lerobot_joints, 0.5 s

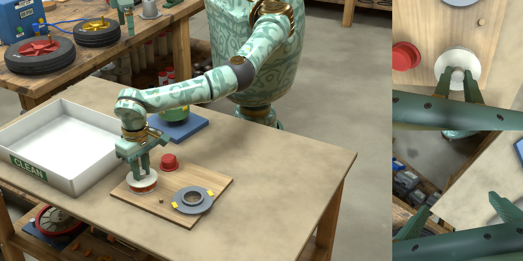R joints 125 36 -98 105 -105 112 -148, 452 -143 240, 0 0 -100, 0 100 0, 110. L joints 89 45 -81 50 117 -106 -25, 604 445 53, 0 0 -100, 90 44 0, 23. Torso joints 296. Base. Camera 825 1411 826, -31 -78 -55, -92 39 -4
{"right_j1.pos": 124.7, "right_j2.pos": 35.8, "right_j3.pos": -97.6, "right_j4.pos": 105.3, "right_j5.pos": -104.7, "right_j6.pos": 112.3, "right_j7.pos": -148.3, "right_grip.pos": 100, "left_j1.pos": 89.4, "left_j2.pos": 44.8, "left_j3.pos": -81.0, "left_j4.pos": 50.5, "left_j5.pos": 116.6, "left_j6.pos": -105.9, "left_j7.pos": -25.3, "left_grip.pos": 20, "t1.pos": 295.6, "forward.pos": 0.0, "left.pos": 0.0, "turn_left.pos": 0.0}

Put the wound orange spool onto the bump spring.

{"right_j1.pos": 124.7, "right_j2.pos": 35.8, "right_j3.pos": -97.6, "right_j4.pos": 105.3, "right_j5.pos": -104.7, "right_j6.pos": 112.4, "right_j7.pos": -148.3, "right_grip.pos": 100, "left_j1.pos": 96.4, "left_j2.pos": 51.2, "left_j3.pos": -84.2, "left_j4.pos": 69.0, "left_j5.pos": 124.0, "left_j6.pos": -113.6, "left_j7.pos": -9.0, "left_grip.pos": 0, "t1.pos": 295.2, "forward.pos": 0.1, "left.pos": 0.0, "turn_left.pos": 0.0}
